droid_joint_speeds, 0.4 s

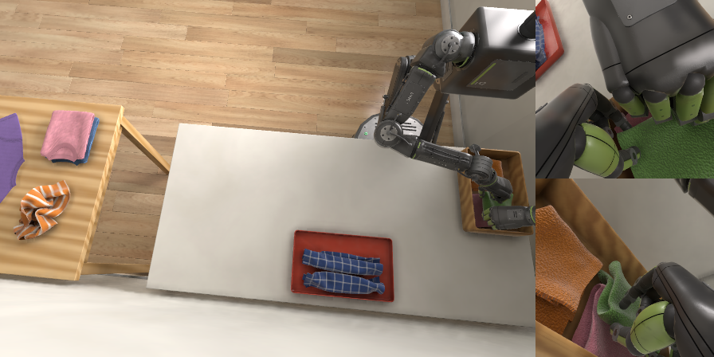R joints 61 27 -72 105 69 -49 -23, 447 65 70, 26 20 -94, 0 98 21, 8, tips 15 31 124, 16 66 125, 6 43 70, -10 42 61, -21 39 56. L joints 69 23 -63 75 84 -83 -44, 528 68 69, 1 20 -98, 0 98 20, 10, tips 15 -29 124, 17 -63 126, 7 -44 70, -10 -40 61, -22 -40 55. Torso joints 370. Base. Camera 784 -716 1125, -29 -3 -96, -10 99 0

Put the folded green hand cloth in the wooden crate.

[0.01, 0.00, 0.01, 0.00, 0.01, -0.01, 0.01, 0.77, 0.000, -0.003, 0.000, 0.000, 0.002, 0.000, 0.001, 0.000, 0.006, 0.000, -0.001, 0.005, -0.001, -0.001, 0.003, 0.01, 0.00, 0.00, 0.00, 0.00, -0.01, 0.01, 0.77, 0.000, 0.002, 0.000, -0.003, -0.002, -0.002, 0.000, 0.002, 0.007, 0.000, 0.000, 0.004, 0.000, 0.000, 0.003, 0.000, 0.000, 0.000, 0.000]
